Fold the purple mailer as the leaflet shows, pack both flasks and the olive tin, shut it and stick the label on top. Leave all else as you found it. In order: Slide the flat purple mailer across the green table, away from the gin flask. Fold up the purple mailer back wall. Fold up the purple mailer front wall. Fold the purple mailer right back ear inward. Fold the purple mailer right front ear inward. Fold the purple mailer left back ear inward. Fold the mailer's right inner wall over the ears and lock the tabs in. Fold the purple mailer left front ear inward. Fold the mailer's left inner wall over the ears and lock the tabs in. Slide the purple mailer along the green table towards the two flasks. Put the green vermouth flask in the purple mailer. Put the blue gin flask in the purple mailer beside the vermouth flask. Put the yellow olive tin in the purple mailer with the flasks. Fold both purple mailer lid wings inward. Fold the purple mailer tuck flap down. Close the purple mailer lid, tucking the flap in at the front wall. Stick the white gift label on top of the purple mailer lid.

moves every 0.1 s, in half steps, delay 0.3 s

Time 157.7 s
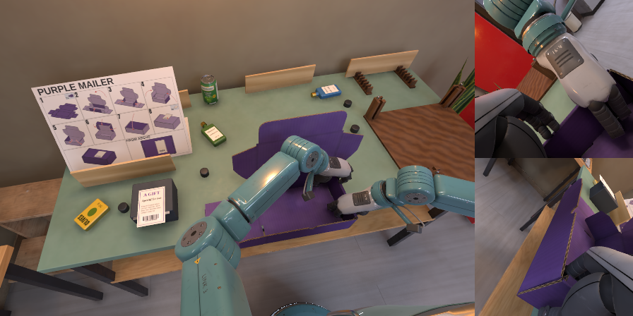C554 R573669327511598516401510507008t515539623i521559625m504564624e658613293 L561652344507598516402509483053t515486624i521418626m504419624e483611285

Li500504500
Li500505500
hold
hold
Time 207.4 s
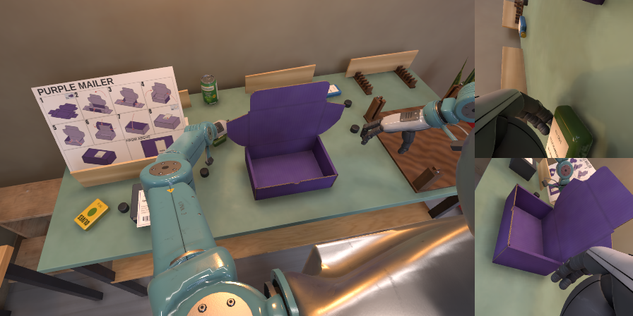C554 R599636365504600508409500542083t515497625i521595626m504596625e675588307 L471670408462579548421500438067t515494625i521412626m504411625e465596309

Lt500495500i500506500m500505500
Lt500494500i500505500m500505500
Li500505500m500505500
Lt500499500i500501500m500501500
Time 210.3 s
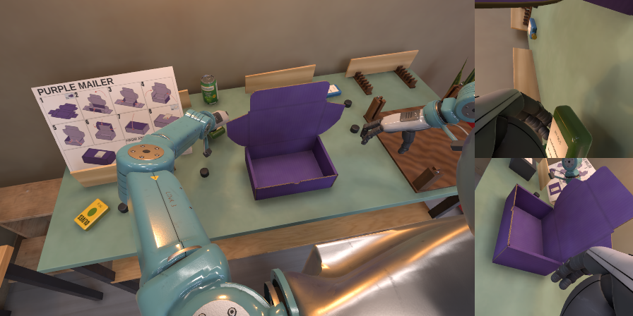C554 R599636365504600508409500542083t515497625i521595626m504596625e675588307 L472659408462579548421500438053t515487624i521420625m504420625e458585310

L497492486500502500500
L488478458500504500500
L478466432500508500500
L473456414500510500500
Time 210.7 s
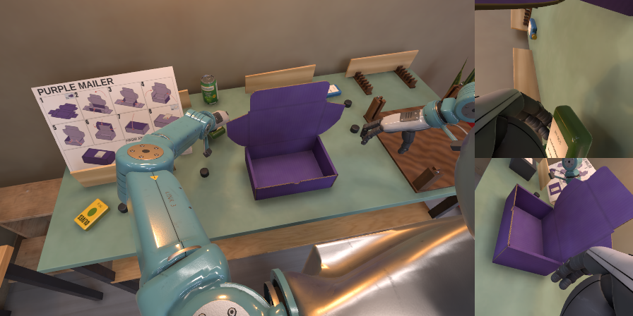C554 R599636365504600508409500542083t515497625i521595626m504596625e675588307 L472658407462579548421500439053t515487624i521420625m504420625e456584309

L470450407500510500500
L471448404500510500500
L473450403500510500500
L471450404500510500500
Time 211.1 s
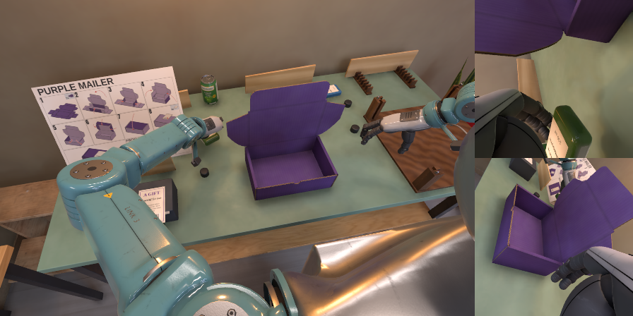C554 R599636365504600508409500542083t515497625i521595626m504596625e675588307 L466649390465579551417500444053t515487624i521420625m504420625e438579294

L470452402499510498500
L470452402499510498500
L473452403498510501500
L475450402498510501500
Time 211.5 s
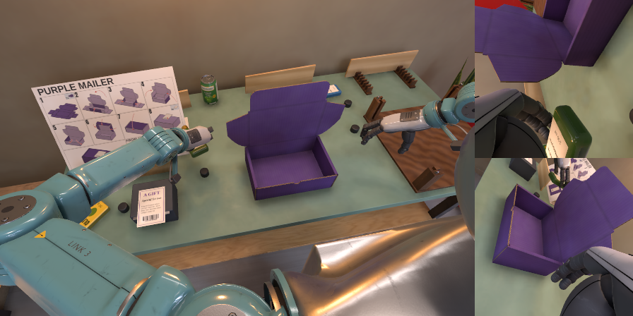C554 R599636365504600508409500542083t515497625i521595626m504596625e675588307 L460639370469578554414500450053t515487624i521420625m504420625e425571274

L498458411499512498500
L539472430499516498500
L574492461498518501500
L594510495498514501500
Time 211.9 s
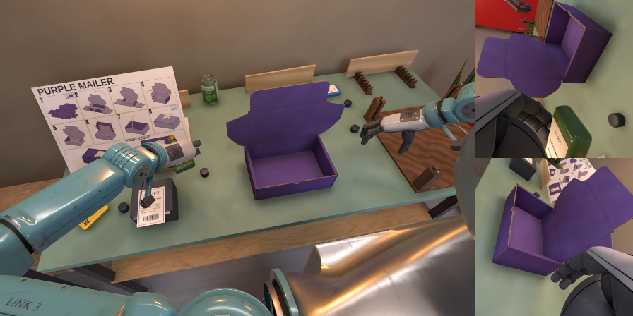C554 R599636365504600508409500542083t515497625i521595626m504596625e675588307 L456629349473579556410500457053t515487624i521420625m504420625e421565252

L602522518500512500500e507508578
L604524526499510498500
L604524526499510498500
L606526525500510500500
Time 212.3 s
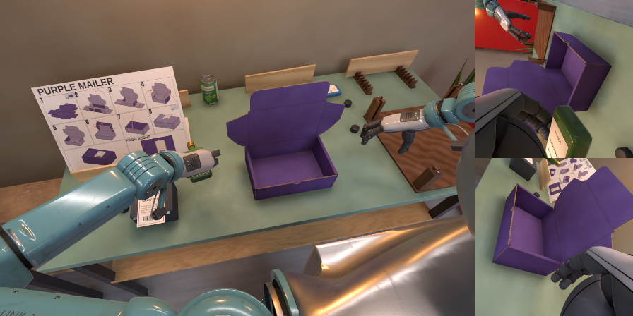C554 R599636365504600508409500542083t515497625i521595626m504596625e675588307 L475630346479579558406500467053t515487624i521420625m504420625e421566258

L604524526500510500500t500479497
L603524527502510499500
L603524527502510499500
L602524525500510500500
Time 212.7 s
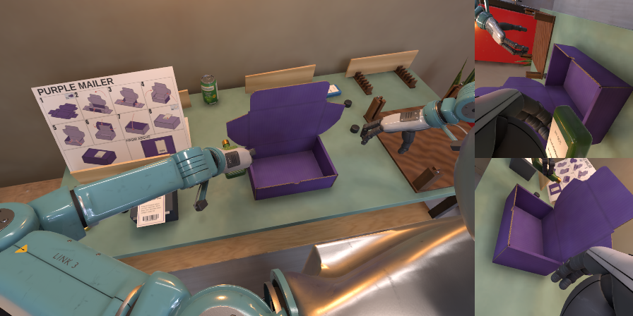C554 R599636365504600508409500542083t515497625i521595626m504596625e675588307 L497635352483579559404500473053t515487624i521420625m504420625e427573278

L591534522500510500500
L569552516e552542544
L542568509500504500500
L518578504
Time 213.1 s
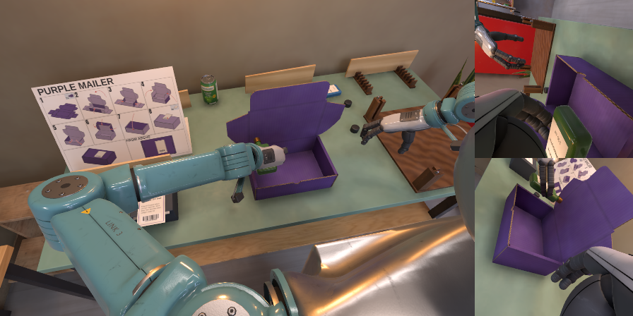C554 R599636365504600508409500542083t515497625i521595626m504596625e675588307 L521643359488579560402500481053t515487624i521420625m504420625e439583294

L503578501
L497572499
L499560498
L499546498
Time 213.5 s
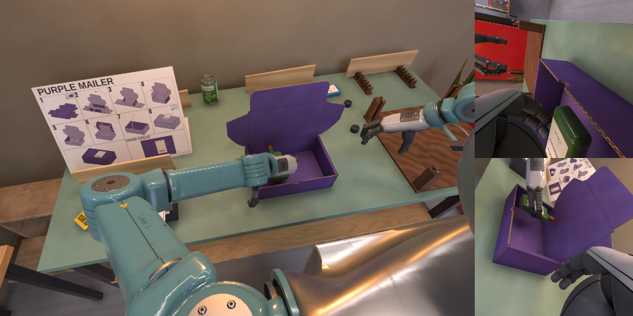C554 R599636365504600508409500542083t515497625i521595626m504596625e675588307 L525658360489579560402500482053t515487624i521420625m504420625e447593297

L499528498
L499512498
hold
hold
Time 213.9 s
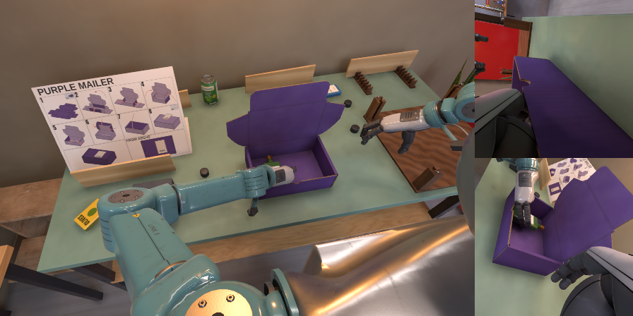C554 R599636365504600508409500542083t515497625i521595626m504596625e675588307 L524668360489579560402500482053t515487624i521420625m504420625e449599295

L500500500
hold
Lt500490499i500507499m500504499
Lt501500500i500501500m500501500
Lt500501500i500499500m500499500
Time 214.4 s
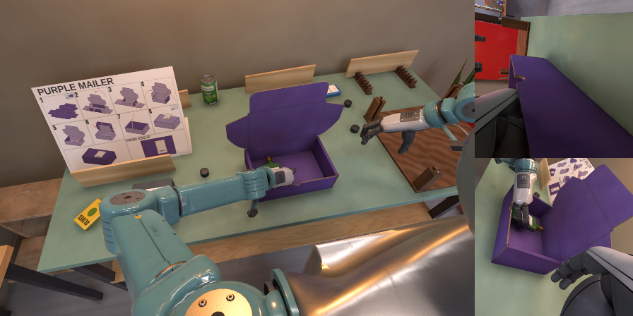C554 R599636365504600508409500542083t515497625i521595626m504596625e675588307 L524668360489579560402500482053t515487624i521420625m504420625e449600295

Lt500501500i500498500m500498500
Lt499501500i500498500m500497500
Lt499502500i500497500m500497500
Lt499508500i500492500m500492500
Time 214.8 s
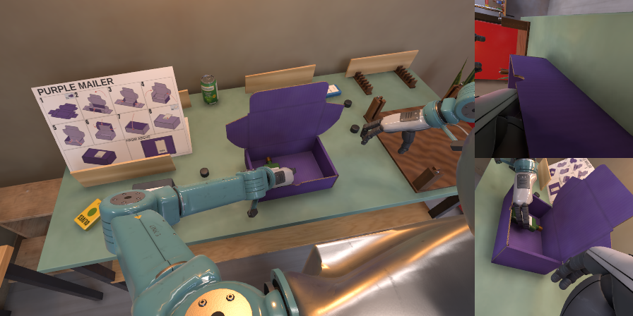C554 R599636365504600508409500542083t515497625i521595626m504596625e675588307 L524668360489579560402500482056t516490624i521419625m504419626e449600295

Lt500512500i500487500m500488500
Lm500489500
hold
hold
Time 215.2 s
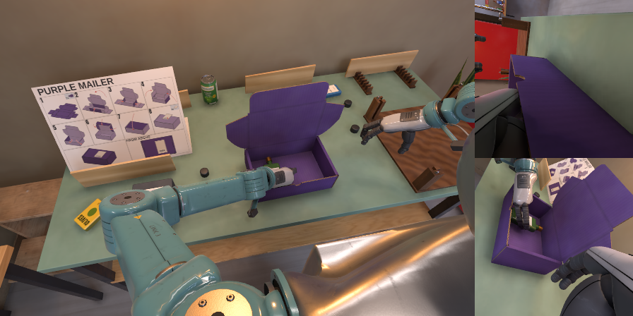C554 R599636365504600508409500542083t515497625i521595626m504596625e675588307 L525668360489579560402500482067t515495625i521413625m504413626e449600295

hold
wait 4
L500484500
L500456500
L498430501
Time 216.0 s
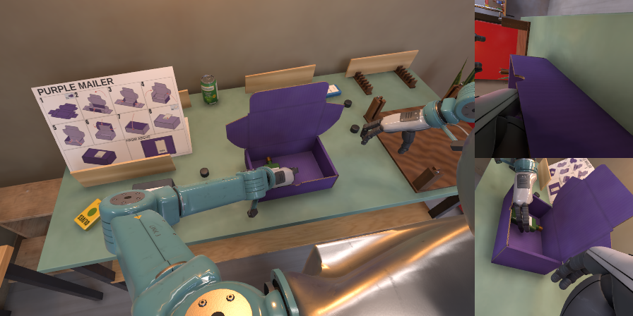C554 R599636365504600508409500542083t515497625i521595626m504596625e675588307 L524668360489579560402500482084t515503624i521404625m504404626e449600295

L500418500
L489420497496496497500
L469430490490490494500e467444494
L447446484484482493500e459448480
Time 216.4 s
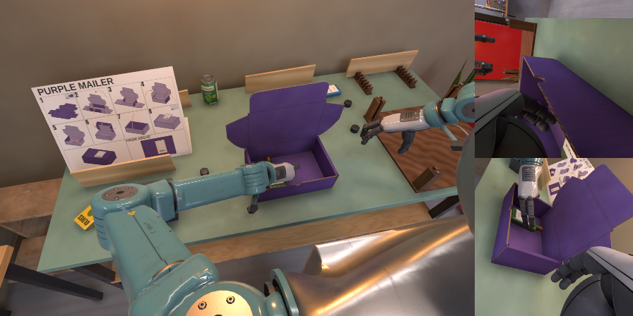C554 R599636365504600508409500542083t515497625i521595626m504596625e675588307 L524658360489579560402500482084t515503624i521404625m504404626e446592296

L434468480480476488500e455456465
L428480478477474488500e458466457
L426482479477474488500e460468454
L425484478477474488500e465468453
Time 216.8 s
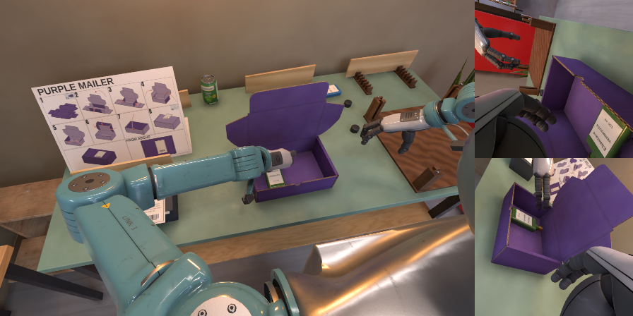C554 R599636365504600508409500542083t515497625i521595626m504596625e675588307 L516644357487584552404502473084t515503624i521404625m504404626e437581292

L425484478477474488500
L425486478475474489500
L425486478475472489500
L425486478478474489500
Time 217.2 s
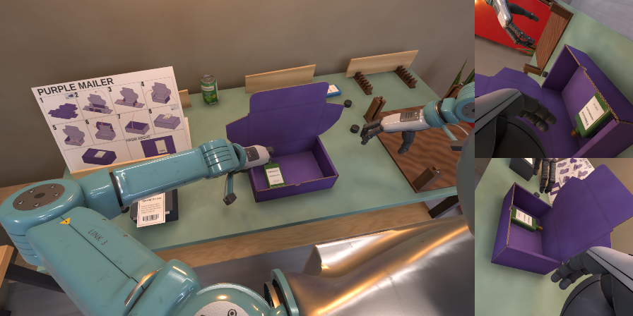C554 R599636365504600508409500542083t515497625i521595626m504596625e675588307 L500641351487593535411505454084t515503624i521404625m504404626e429574281

L428486478478476489500
L440488483481480490500
L456490488485484494500
L473494492492490498500
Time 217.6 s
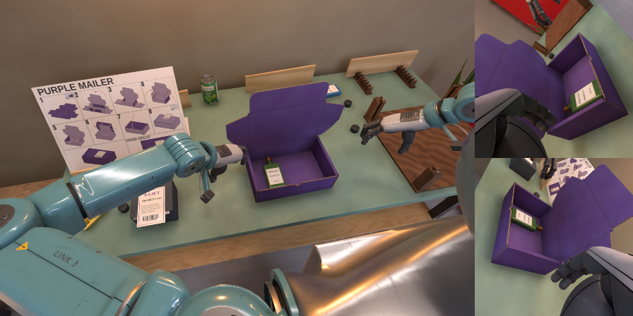C554 R599636365504600508409500542083t515497625i521595626m504596625e675588307 L485638345491598516422503437084t515503624i521404625m504404626e424569271

hold
L497500499
hold
hold
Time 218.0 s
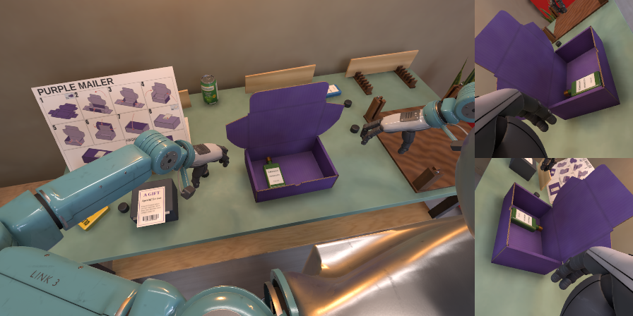C554 R599636365504600508409500542083t515497625i521595626m504596625e675588307 L476636342494600507429500429084t515503624i521404625m504404626e423568266

R500468500
R500434500 L500500500499500498500
R500410500e503464514
R500404500
R500418500
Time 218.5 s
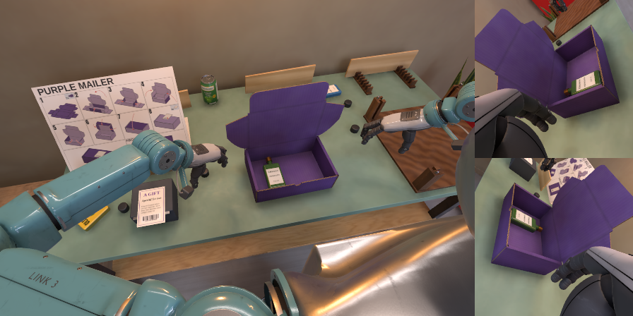C554 R599632365504600508409500542083t515497625i521595626m504596625e676586308 L476636342494600506429500429084t515503624i521404625m504404626e423568266

R500442500
R500470500
hold
hold
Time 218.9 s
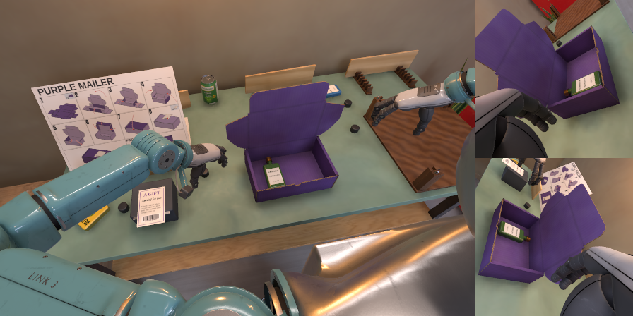C554 R599614365504600508409500542083t515497625i521595626m504596625e676580311 L476636342494600506429500429084t515503624i521404625m504404626e423568266

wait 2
B500499501
B501495507
B503487519
L503500501 B506477533
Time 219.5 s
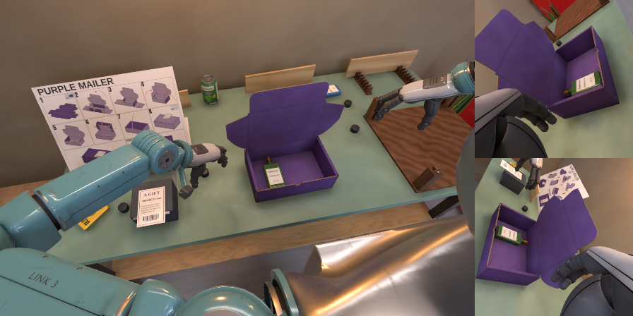C554 R599611365504600508409500541083t515497625i521595626m504596625e676580311 L476636342494600506429500429084t515503624i521404625m504404626e423568266

B508468545
B510460555
B512455563
B513452569
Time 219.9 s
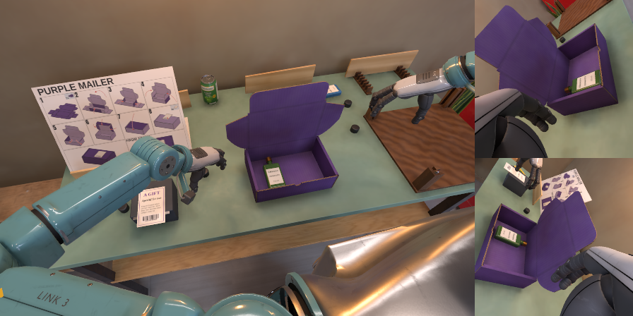C554 R596611372503600508406500533083t515497625i521595626m504596625e678580326 L476636338494600506436500423084t515503624i521404625m504404626e430568258

B514450572
B514450572
B514452569
B512455564
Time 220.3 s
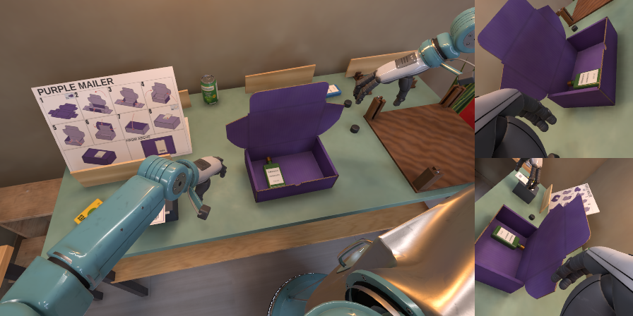C554 R589611388501600509401500512083t515497625i521595626m504596625e678580360 L478636330493600504454500411084t515503624i521404625m504404626e450568241

B511461556
B509468546
B506476535
B503485522
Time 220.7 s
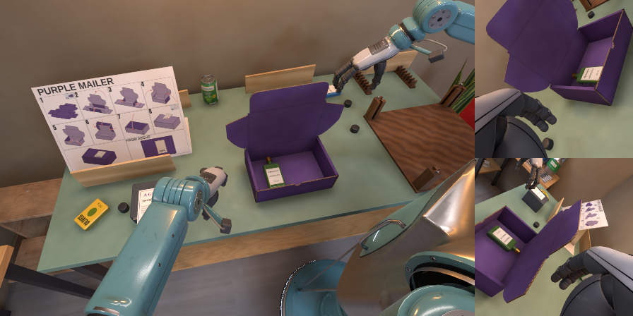C554 R578611401500600508400500492083t515497625i521595626m504596625e671580392 L482636322492600503472500404084t515503624i521404625m504404626e472568230

B501494509
hold
hold
hold
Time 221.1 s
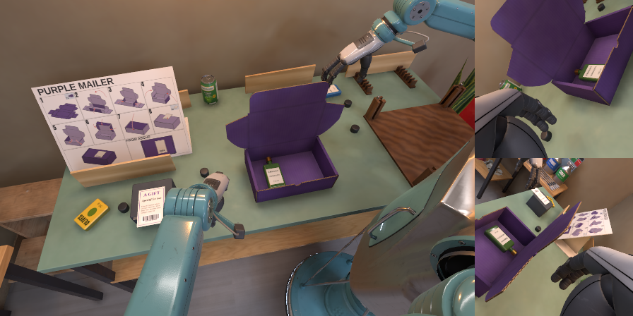C554 R574611406499600508401500485083t515497625i521595626m504596625e667580403 L483636320492600502480500402084t515503624i521404625m504404626e480568226

hold
R504508516502512499500t500497500i500504500m500503500
R507518533505524497500t500496500m500504500
R512526546507530496500i500503500
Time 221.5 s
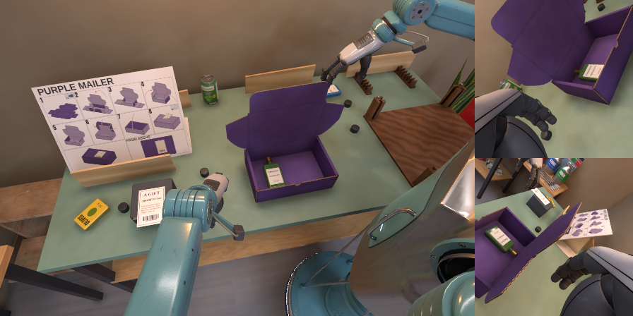C554 R574611405499600509401500485083t515497625i521595626m504596625e667580402 L483636319492600502480500402084t515503624i521404625m504404626e480568226

R515528551507534496500
R514528554507538496500
R513528555507538496500
R512528553507538496500
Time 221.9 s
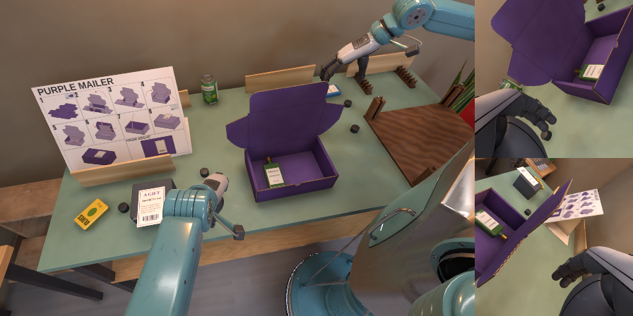C554 R576616414504599512400503506091t515493624i522600626m504600625e669580402 L483636319492600502480500402084t515503624i521404625m504404626e480568227

R513530552507538496500
R514530554508538493500
R514528554508536493500
R513528555509536495500
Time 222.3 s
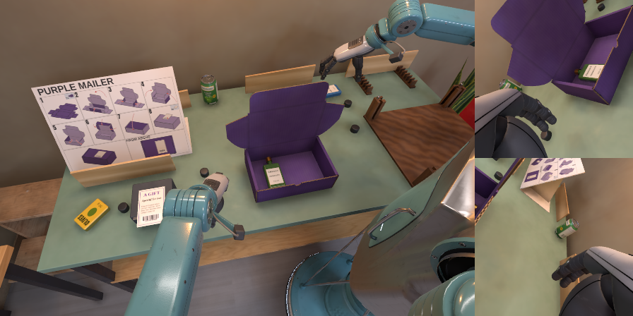C554 R579622426511598515406505534092t515493624i522600626m504600625e668582402 L483636319492600502480500402084t515503624i521404625m504404626e480568227

R514530554509538495500
R514530554507538496500
R514528554507538496500
R513528555509536495500
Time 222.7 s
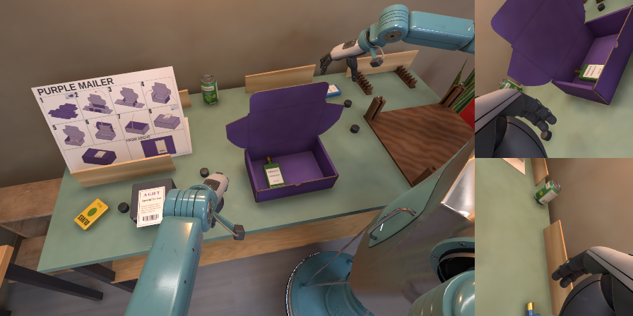C554 R582629438519597516420506559092t515493624i522600626m504600625e664586402 L483636319492600502480500402084t515503624i521404625m504404626e480568227

R513528555509536495500
R514528554509538495500
R514530554509538495500
R513530555509536495500
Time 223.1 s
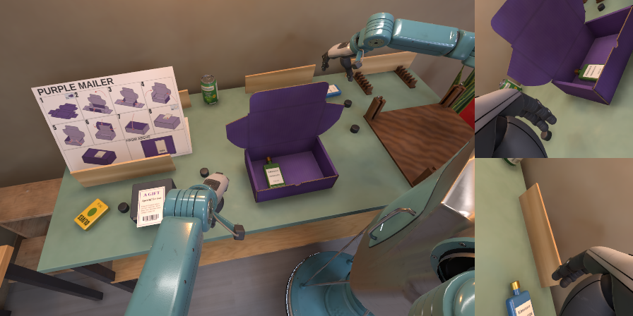C554 R586635450526595515439505579091t515493624i522600626m504600625e658590402 L483636319492600502480500402084t515503624i521404625m504404626e480568226

R512532553506536494500
R511546549507532496500
R510558538507526496500
R506560522503514498500e472516495
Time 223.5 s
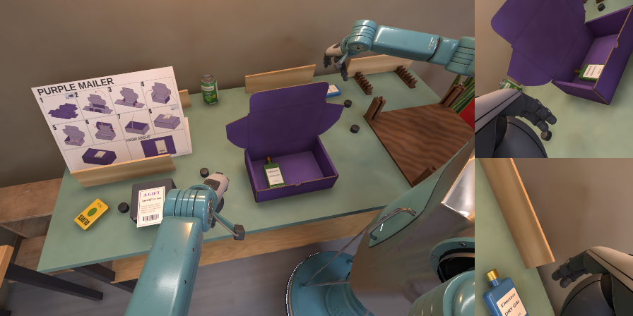C554 R589641462534594511464502593091t515493624i522600626m504600625e648594403 L483636319492600502480500402084t515503624i521404625m504404626e480568227

R501550506e485512494
R500528500e495508496
hold
R500502500
